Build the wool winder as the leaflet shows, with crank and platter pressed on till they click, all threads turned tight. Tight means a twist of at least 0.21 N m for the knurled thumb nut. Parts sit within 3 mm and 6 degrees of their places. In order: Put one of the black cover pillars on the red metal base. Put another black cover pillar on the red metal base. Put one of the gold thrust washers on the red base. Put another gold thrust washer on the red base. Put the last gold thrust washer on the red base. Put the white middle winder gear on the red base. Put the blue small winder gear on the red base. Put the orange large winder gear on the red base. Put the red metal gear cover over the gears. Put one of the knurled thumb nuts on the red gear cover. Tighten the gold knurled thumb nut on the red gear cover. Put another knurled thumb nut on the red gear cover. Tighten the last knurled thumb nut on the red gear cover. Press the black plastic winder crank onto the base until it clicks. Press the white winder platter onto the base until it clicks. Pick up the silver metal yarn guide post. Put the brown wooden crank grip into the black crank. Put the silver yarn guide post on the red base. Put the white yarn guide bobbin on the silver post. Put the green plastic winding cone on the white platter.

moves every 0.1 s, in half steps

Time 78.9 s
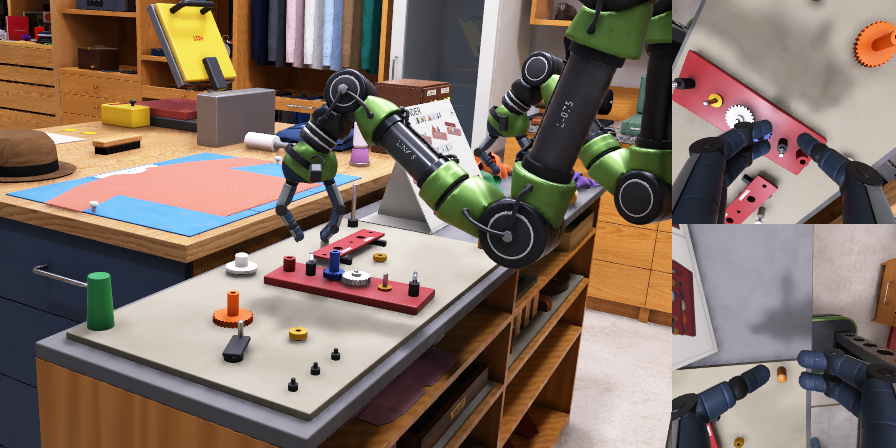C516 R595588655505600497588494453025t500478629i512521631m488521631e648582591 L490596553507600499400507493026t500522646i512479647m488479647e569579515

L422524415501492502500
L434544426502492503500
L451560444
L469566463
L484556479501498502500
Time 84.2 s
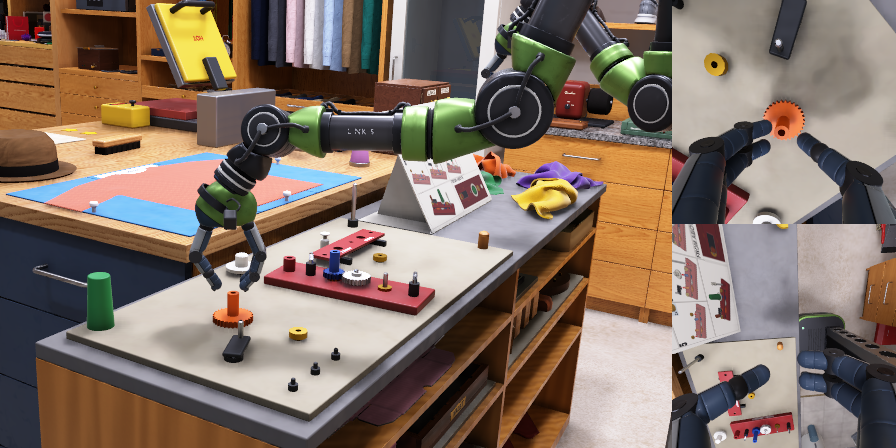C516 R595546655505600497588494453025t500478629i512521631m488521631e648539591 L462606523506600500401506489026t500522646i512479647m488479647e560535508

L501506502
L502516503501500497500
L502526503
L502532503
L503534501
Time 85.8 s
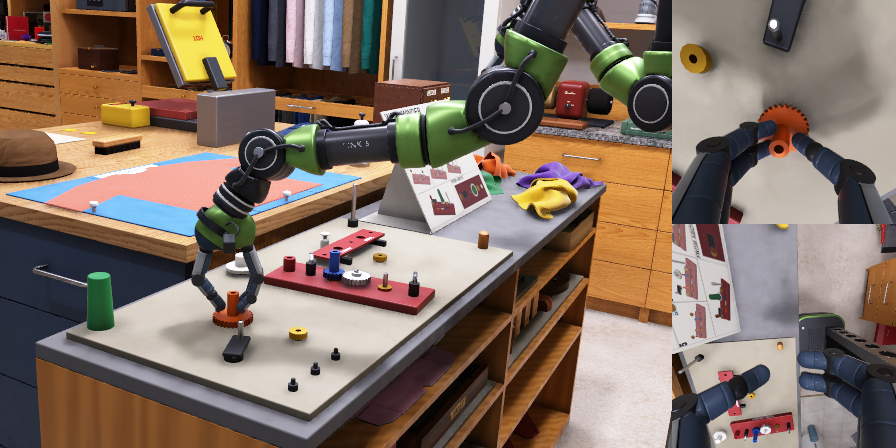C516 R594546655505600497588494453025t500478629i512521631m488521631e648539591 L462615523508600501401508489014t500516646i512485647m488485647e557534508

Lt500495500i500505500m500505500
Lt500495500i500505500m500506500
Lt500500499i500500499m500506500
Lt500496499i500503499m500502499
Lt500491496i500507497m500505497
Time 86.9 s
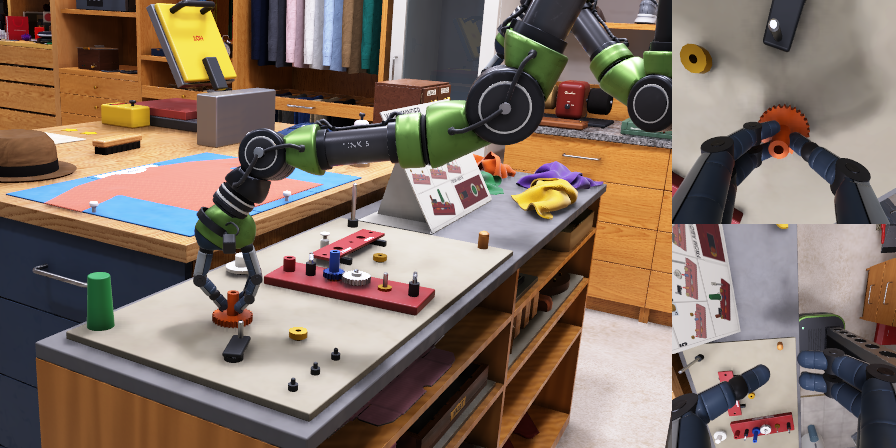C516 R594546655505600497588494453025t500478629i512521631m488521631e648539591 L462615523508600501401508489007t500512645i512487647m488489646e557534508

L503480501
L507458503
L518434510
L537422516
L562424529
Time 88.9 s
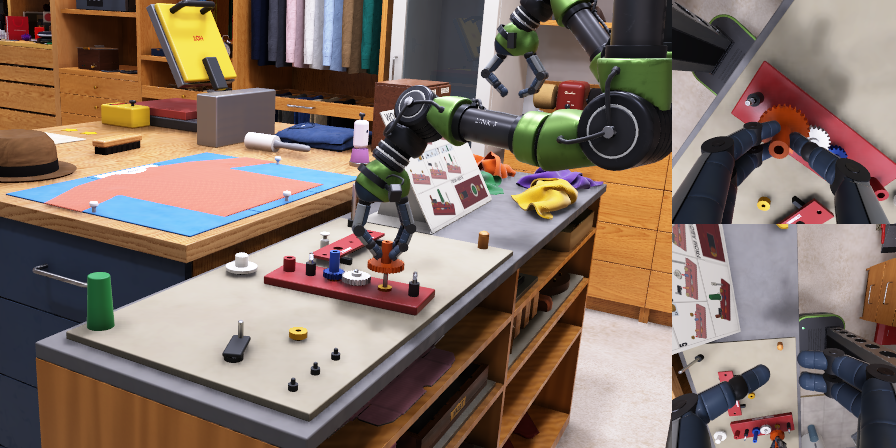C516 R594546655505600497588494453025t500478629i512521631m488521631e648539591 L523602554509600499401509489006t500512645i512488646m488489646e595539495

hold
L503504498m500507497
L504510499
L504514499499500498500
L504512499
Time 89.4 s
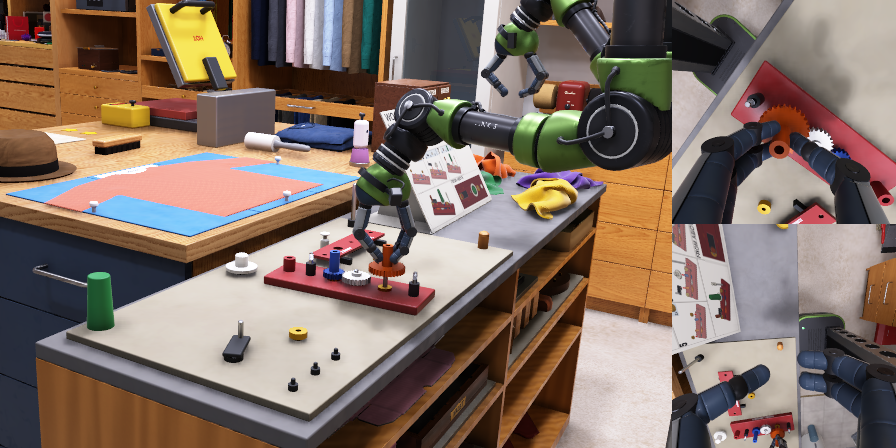C516 R595546655505600497588494453025t500478629i512521631m488521631e648539591 L523604554510599499401510489006t500512645i512488646m488489646e595539495

L502512499
L502512499
L502516499
L502518499
L502520499
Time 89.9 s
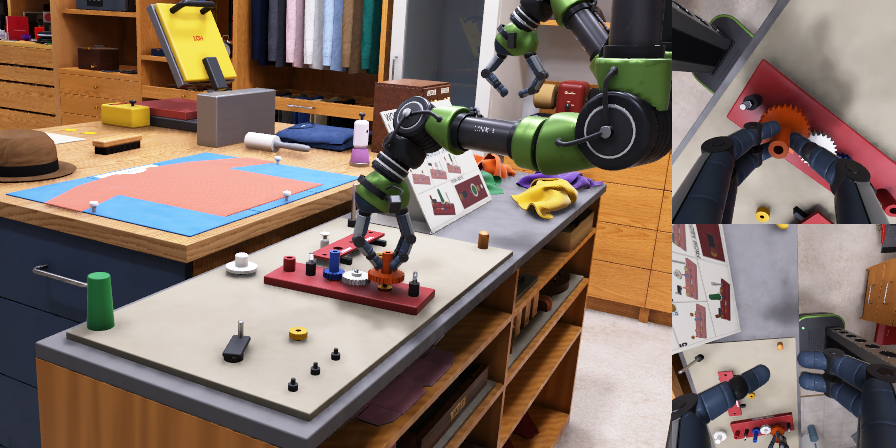C516 R594546655505600497588494453025t500478629i512521631m488521631e648539591 L523607554510599499401510489006t500512645i512488646m488490646e594539495

L502520499t500494498i500506498m500505498
L502520499t500498499i500502499m500502499
L502516499t500501500i500499500m500499500
Lt500502500i500498500m500498500
Lt500503500i500497500m500497500
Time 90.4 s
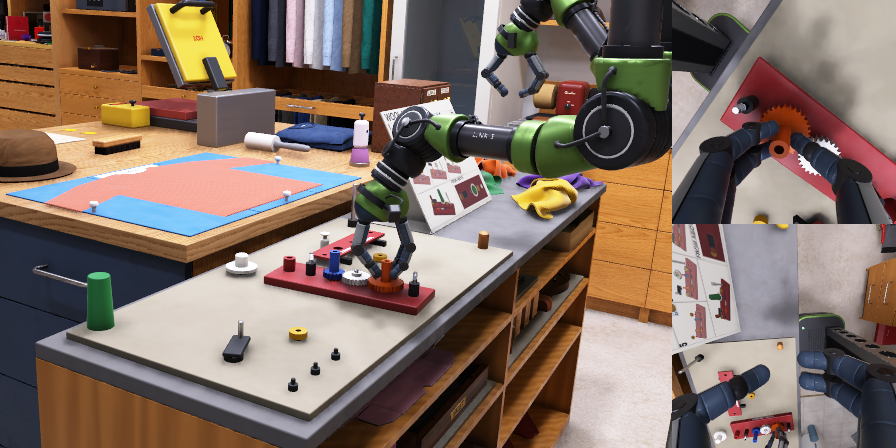C516 R595546655505600497588494453025t500478629i512521631m488521631e648539591 L523610554510599499401510489010t500514645i512486647m488488646e594539496

Lt500504500i500496500m500495500
Lt500505500i500495500m500494500
Li500497500
Lt500502500
L503490498
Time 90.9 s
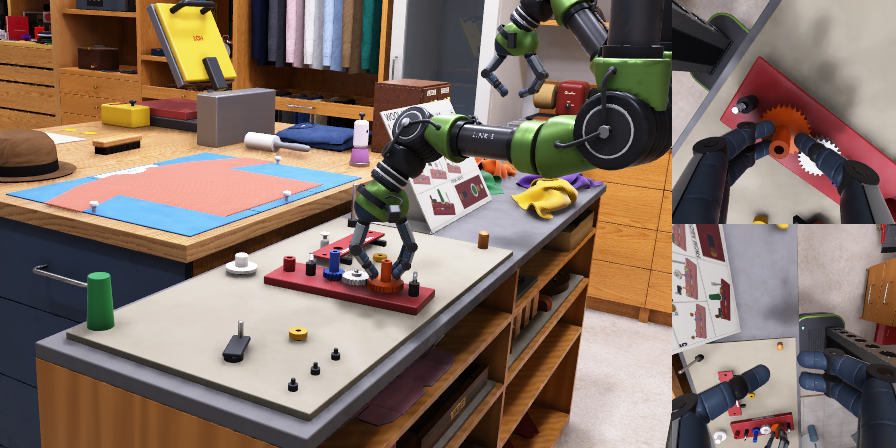C516 R595546655505600497588494453025t500478629i512521631m488521631e648539591 L523611555510599499401510489021t500520645i512482647m488482646e594539496

L503472498
L503454501501502502500t500508500i500492500m500492500
L501442504501504502500t500517500i500483500m500483500
L496442519500508500500t500519500i500481500m500481500
L493450543500512500500i500486500m500486500
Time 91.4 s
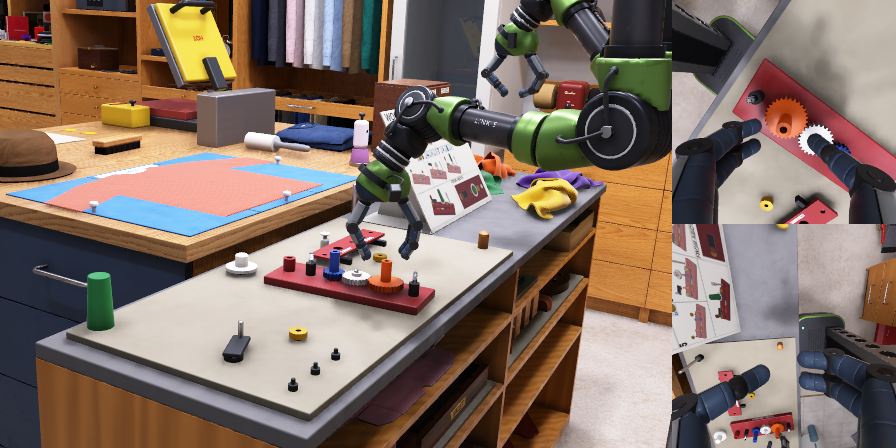C516 R595546655505600497588494453025t500478629i512521631m488521631e648539591 L523601556510600499401510491053t500536646i512466647m488466647e594539495

L486460574501518502500
L483468605501524502500
L478474630501532504500
L475480644501536504500
L474490649503540505500
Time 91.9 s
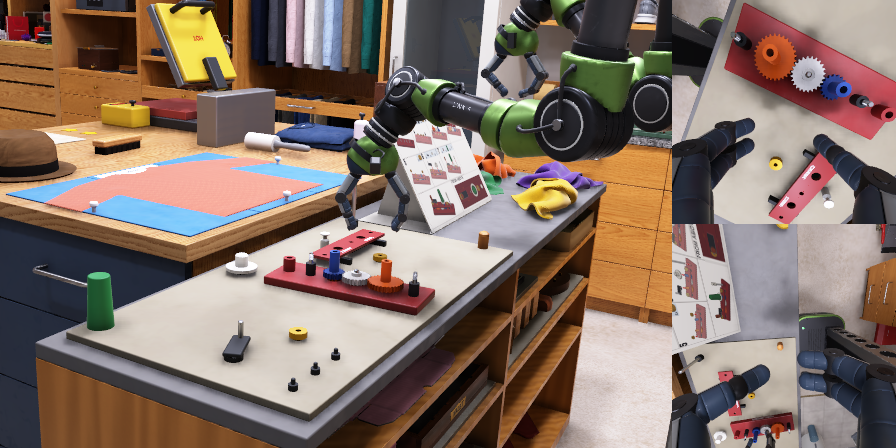C516 R594546655505600497588494453025t500478629i512521631m488521631e648539591 L518596580507600497401507511061t500540646i512462647m488462647e584539507

L475498651503542505500
L477510650505544504500
L475524648505542504500
L478542637505538504500
L479558621505534504500
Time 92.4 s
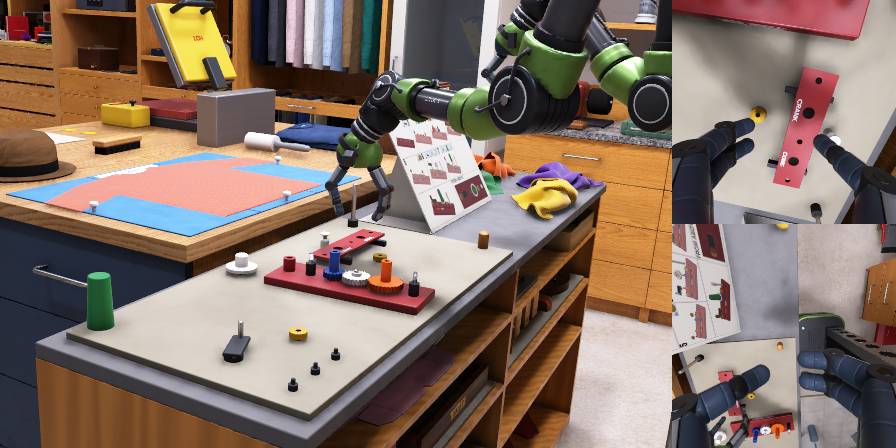C516 R595546655505600497588494453025t500478629i512521631m488521631e648539591 L513600610504600497408505540061t500540646i512462647m488461647e572534529

L483568595504528502500
L489570563504522502500
L496558534504514502500
L499536513
hold
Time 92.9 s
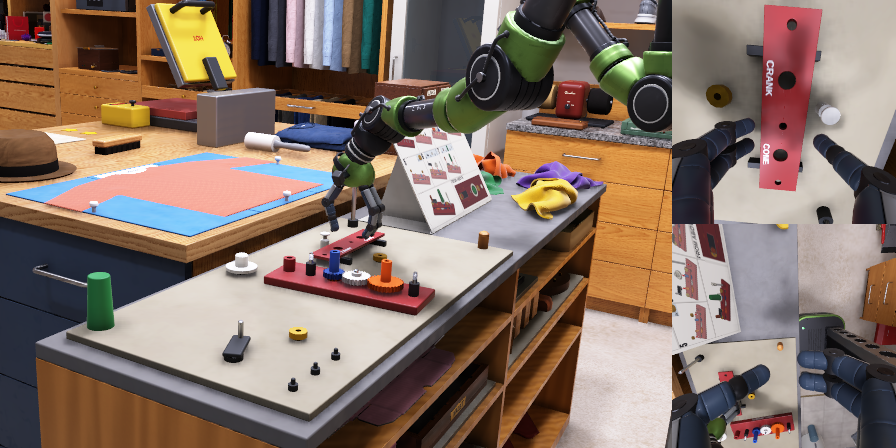C516 R595546655505600497588494453025t500478629i512521631m488521631e648539591 L511612622502600498414503551061t500540646i512462647m488461647e565527542

L501504497
hold
hold
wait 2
L502504496
L502510496
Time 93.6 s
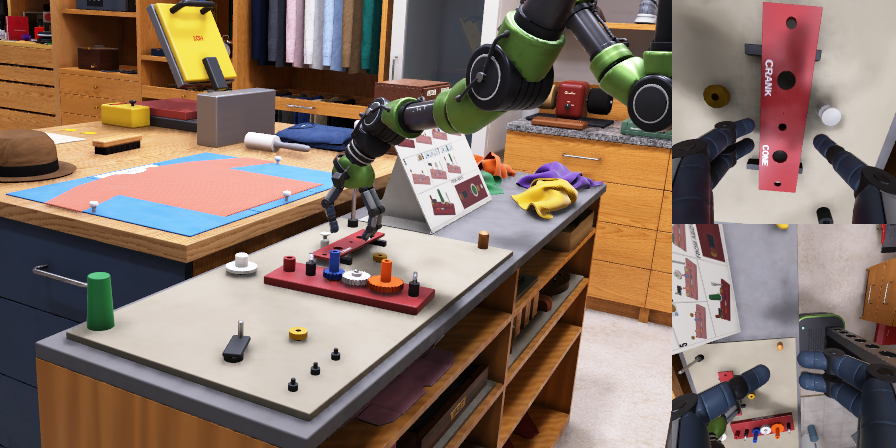C516 R595546655505600497588494453025t500478629i512521631m488521631e648539591 L511612622502600499414502551061t500540646i512462647m488461647e565527542

L504518495
L503520498500498500500
L503522498
L502518499
L501514497
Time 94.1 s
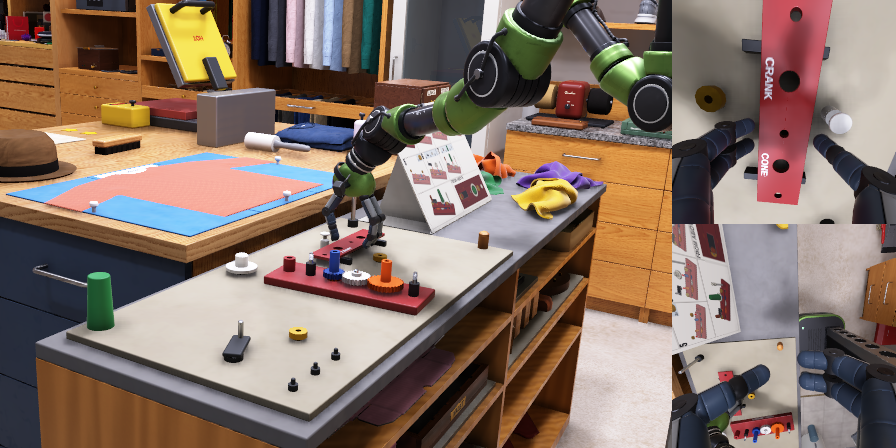C516 R595546655505600497588494453025t500478629i512521631m488521631e648539591 L511617621502600498413503550061t500540646i512462647m488461647e564526544

L501510497
hold
hold
hold
Lt500496500i500504500m500504500
Lt500495500i500505500m500505500
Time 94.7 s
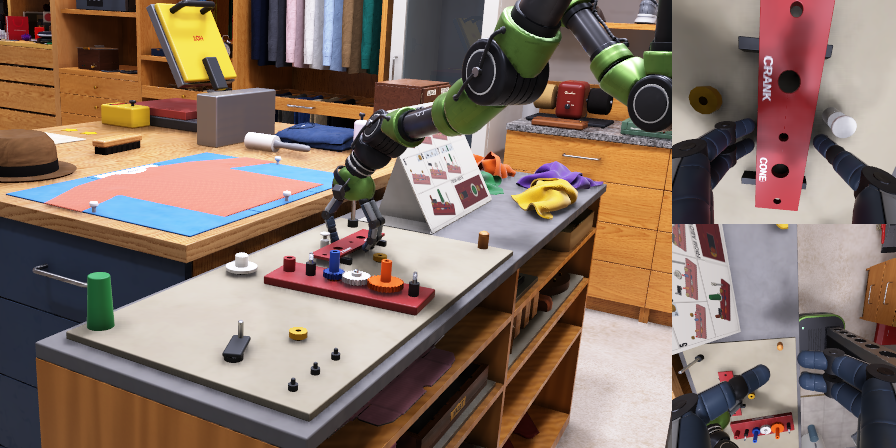C516 R595546655505600497588494453025t500478629i512521631m488521631e648539591 L511618621502600499413503550060t500539646i512462647m488462647e564526545

Lt500495500i500505500m500505500
Lt500495500i500505500m500505500
Lt500495500i500505500m500505500
Lt500496499i500503499m500503499
Lt500488497i500510498m500509498
Lt500480494i500516496m500515496
Lt500478493i500517496m500517496
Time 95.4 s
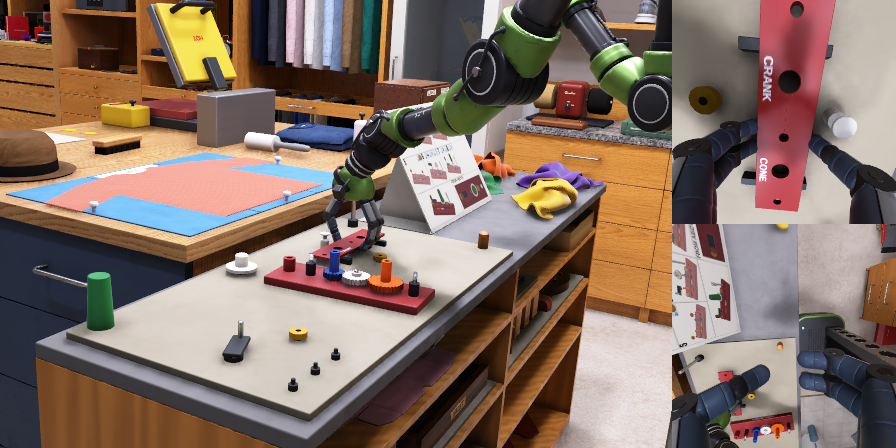C516 R595546655505600497588494453025t500478629i512521631m488521631e648539591 L511618621502600499413503550048t500532645i512467646m488467646e564526545

Lt500478494i500518496m500518496
hold
Li500519496
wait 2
L501482497500494500500
L500464493500486500500
L500444481500464500500
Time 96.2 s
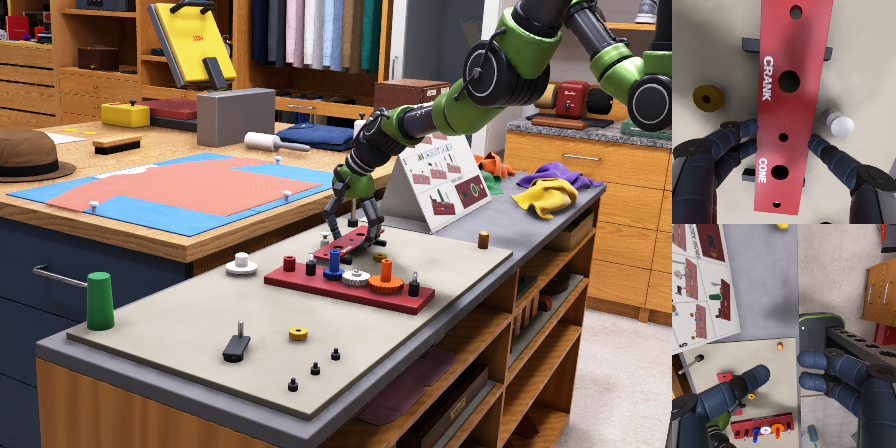C516 R595546655505600497588494453025t500478629i512521631m488521631e648539591 L511616621502600499412503547048t500532645i512467647m488467646e565526544

L501430466500442500500
L502430448500424500500
L500438435498412501500
L501450425497404499500
L499460422497402499500
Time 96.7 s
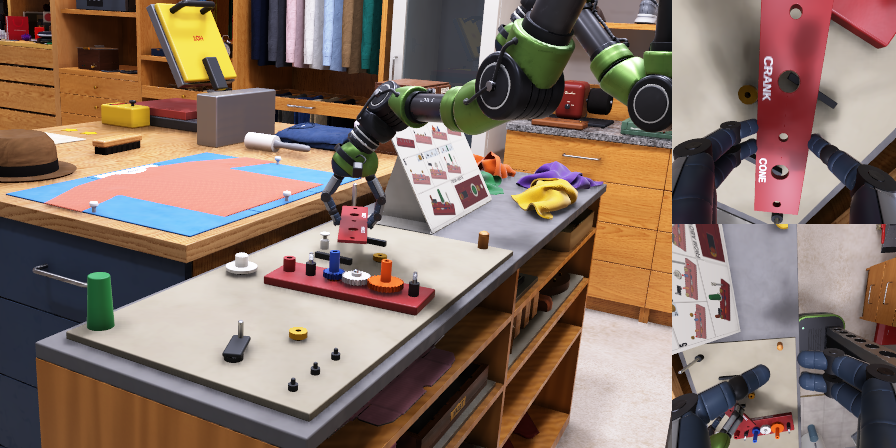C516 R595546655505600497588494453025t500478629i512521631m488521631e648539591 L511604611503600500400503498048t500532645i512467647m488467646e569530537

L500470416497400499500
L499476415497400499500
L501482411497400499500
L501488403496400498500
L501494392496404498500
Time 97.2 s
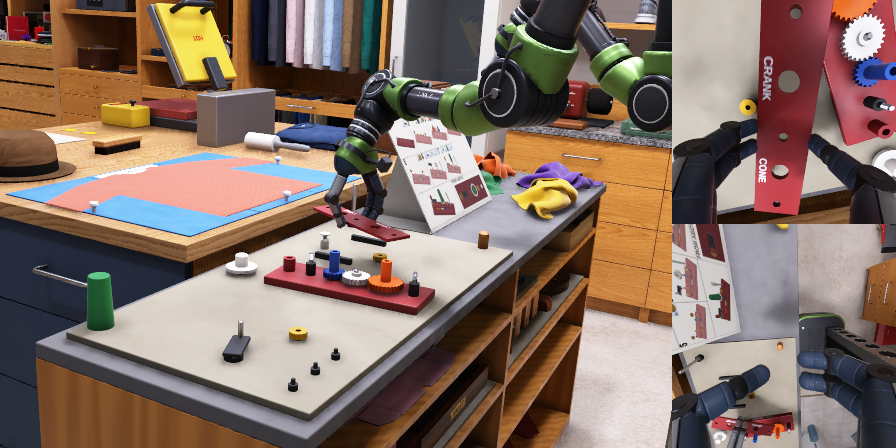C516 R595546655505600497588494453025t500478629i512521631m488521631e648539591 L511599594503600502425503434048t500532645i512467647m488467646e569532532

L501500377498412497500
L501506363499440498500
L502510357499466498500
L503516374
L503518402
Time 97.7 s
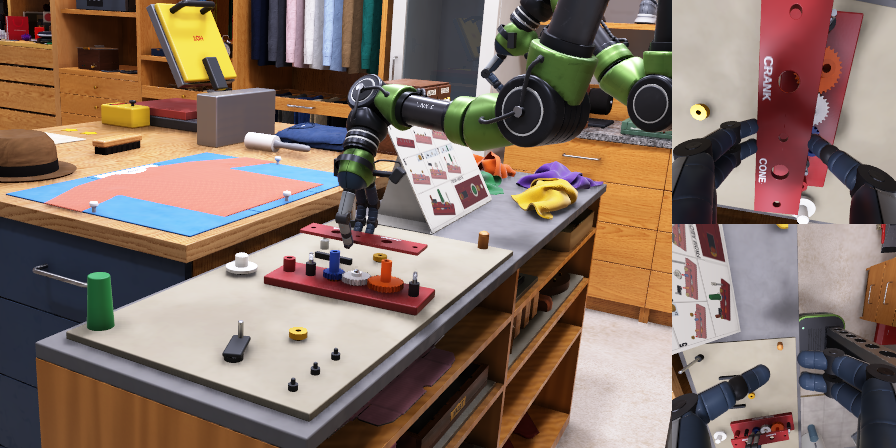C516 R595546655505600497588494453025t500478629i512521631m488521631e648539591 L511601568504600503458504409048t500532645i512467647m488467646e574537518

L501514440
hold
hold
hold
hold
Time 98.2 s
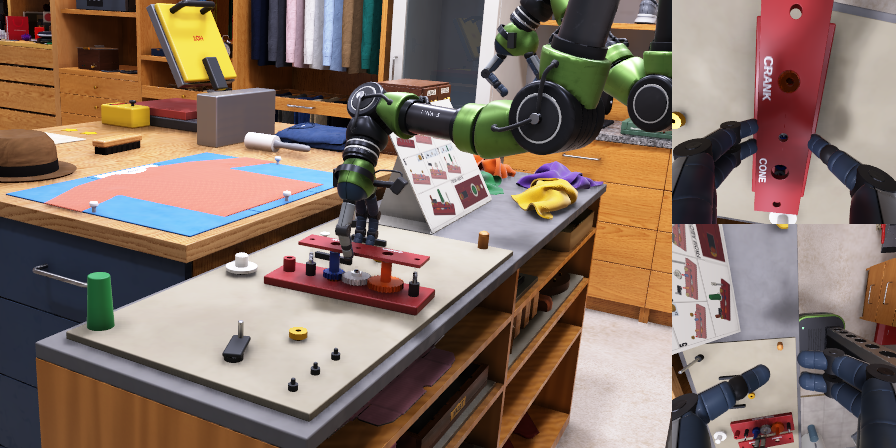C516 R594546655505600497588494453025t500478629i512521631m488521631e648539591 L511603560504600502458504409048t500532645i512467647m488467646e577538514

hold
L499502496510502493500
L496506491521502488500
L494508487531502482500
L496508486534500482500
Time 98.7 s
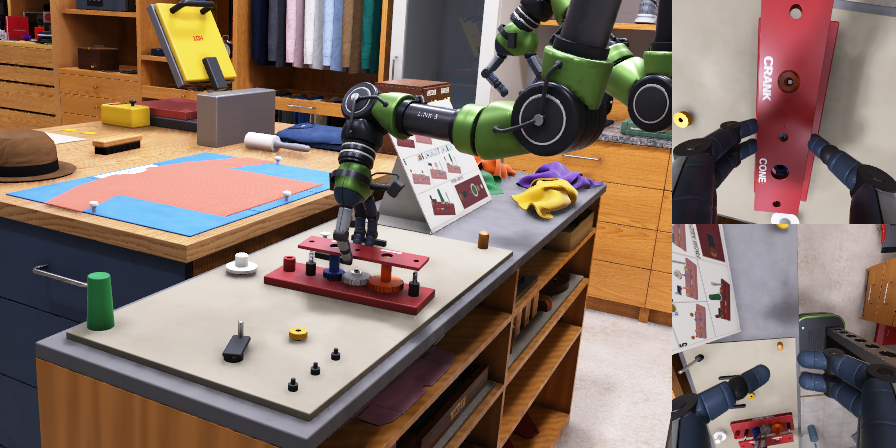C516 R595546655505600497588494453025t500478629i512521631m488521631e648539591 L511604560509599511458514410048t500532645i512467647m488467646e577538512

L498506489526500488500
L499504496
L503502501
L505502504
L506500506
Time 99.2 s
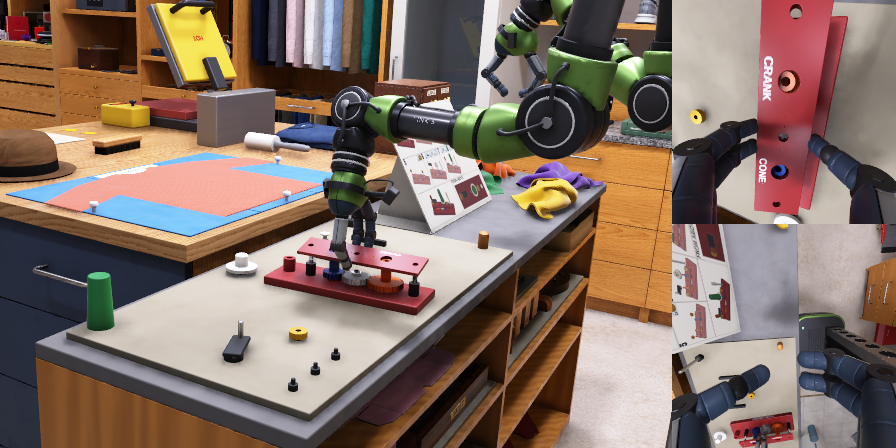C516 R595546655505600497588494453025t500478629i512521631m488521631e648539591 L510605559514596522459526413048t500532645i512467647m488467646e578539510

L504498507498500501500
L504498507487500506500
L503500505476500511500
L505502504467500515500
L504502502465500516500
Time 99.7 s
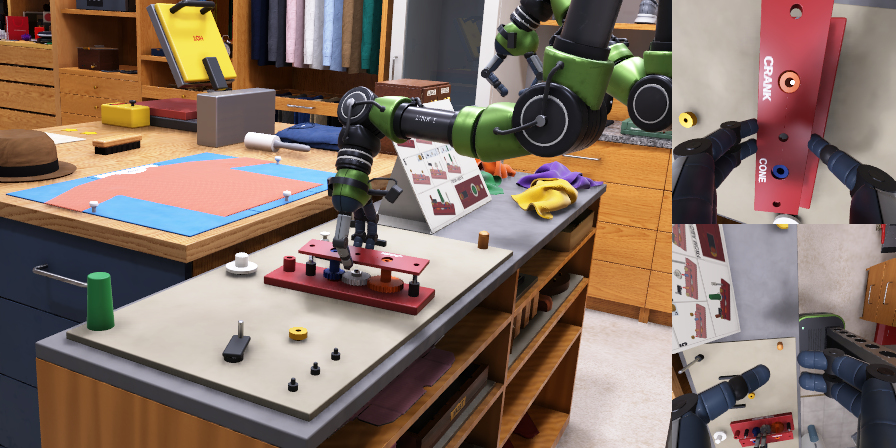C516 R594546655505600498588494453025t500478629i512521631m488521631e648539591 L511606560510599512458515410048t500532645i512467647m488467646e577538512

L503500501474500512500
hold
hold
hold
hold
